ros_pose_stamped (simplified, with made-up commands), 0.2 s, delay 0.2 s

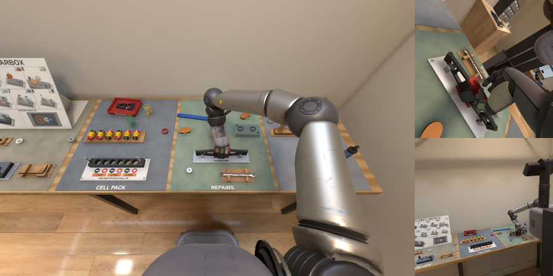R 442 -56 69, 0 1 -100, -97 -25 -1, 8, tips 14 25 91, 15 54 92, 5 37 62, -8 34 56. Base. Head 0 56. Camera 123 -1 618, 56 0 -83, 0 -100 0
pose: {position: {x: 0.4424, y: -0.0563, z: 0.0685}, orientation: {x: -0.789, y: 0.614, z: 0.002, w: 0.005}}
gripper: {position: 0.0076}
thumb: {thumb_x: 0.0142, thumb_y: 0.0252, thumb_z: 0.0909}
index: {index_x: 0.0147, index_y: 0.0544, index_z: 0.0917}
middle: {middle_x: 0.0053, middle_y: 0.0365, middle_z: 0.0623}
ring: {ring_x: -0.0084, ring_y: 0.0339, ring_z: 0.0557}
base: {forward: 0.0000, left: 0.0000, turn_left: 0.000}
head: {pan: 0.001, tilt: 0.976}

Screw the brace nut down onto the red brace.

pose: {position: {x: 0.4422, y: -0.0579, z: 0.0689}, orientation: {x: -0.988, y: 0.152, z: 0.001, w: 0.000}}
gripper: {position: 0.0078}
thumb: {thumb_x: 0.0143, thumb_y: 0.0251, thumb_z: 0.0901}
index: {index_x: 0.0147, index_y: 0.0541, index_z: 0.0916}
middle: {middle_x: 0.0052, middle_y: 0.0366, middle_z: 0.0625}
ring: {ring_x: -0.0084, ring_y: 0.0335, ring_z: 0.0559}
base: {forward: 0.0000, left: 0.0001, turn_left: 0.000}
head: {pan: 0.000, tilt: 0.974}
